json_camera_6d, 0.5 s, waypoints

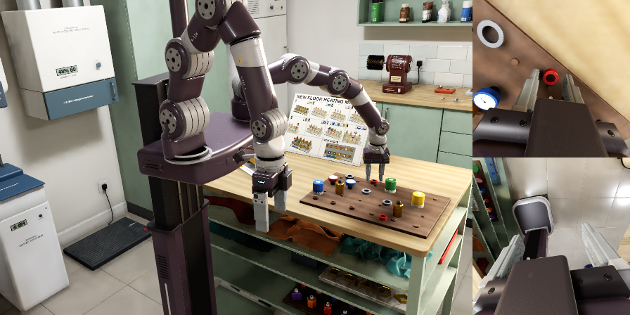R 83 136 974, 6 93 37, -48 35 -81, 94. L 555 79 1664, 7 90 43, 99 0 -16, 38. Base. Camera 759, -6 -93 -37
{"right": {"position": [0.083, 0.136, 0.974], "rotation": [0.876, 0.130, -0.464, -0.479, 0.350, -0.805], "gripper": 0.094}, "left": {"position": [0.555, 0.079, 1.664], "rotation": [0.142, -0.440, 0.887, 0.987, -0.002, -0.160], "gripper": 0.038}, "base": [0.000, 0.000, 0.000]}

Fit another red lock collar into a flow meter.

{"right": {"position": [0.083, 0.136, 0.974], "rotation": [0.876, 0.130, -0.464, -0.479, 0.350, -0.805], "gripper": 0.094}, "left": {"position": [0.556, 0.090, 1.668], "rotation": [0.142, -0.441, 0.886, 0.987, -0.006, -0.161], "gripper": 0.038}, "base": [0.000, 0.000, 0.000]}
